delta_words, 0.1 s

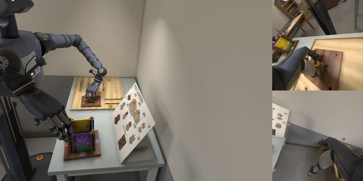R -211 400 417, 0 100 0, 96 0 -27, 96, tips 15 -12 123, 21 106 124, 4 106 125, -13 107 122, -28 104 102. L -265 778 1166, 0 100 0, 55 0 84, 23, tips 15 -28 124, 24 -67 125, 7 -65 125, -10 -40 67, -21 -39 60. Base. Camera 817, 6 50 86, 99 -11 0

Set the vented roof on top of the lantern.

R right 0t500500500 L right 0 close 7t500496500i500504500m500505500r500500499l501500499 B500500500
